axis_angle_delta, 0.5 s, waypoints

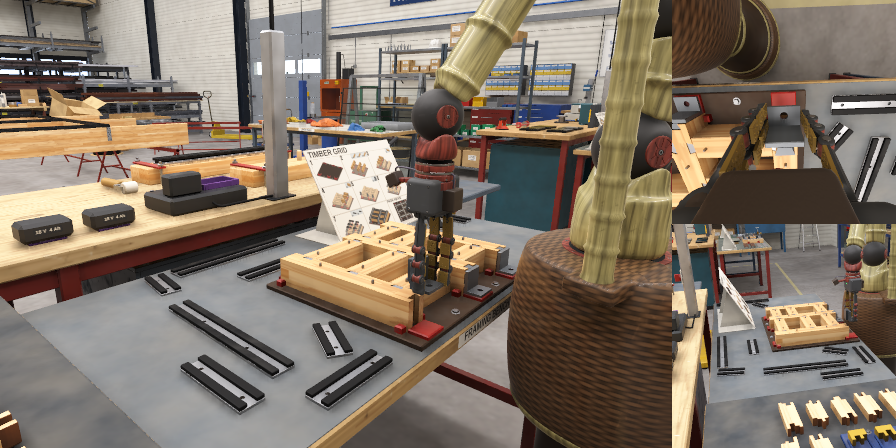R 183 344 118, 0 0 -100, -23 97 0, 49. Base. Camera -354 927 436, 78 -56 -27, -58 -81 0

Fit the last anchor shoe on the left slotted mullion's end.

position: -0.1 0.1 -1.0; rotation: -0.35 -0.77 -0.53 0.1; gripper: 3.8
base: 0.0 0.0 0.0
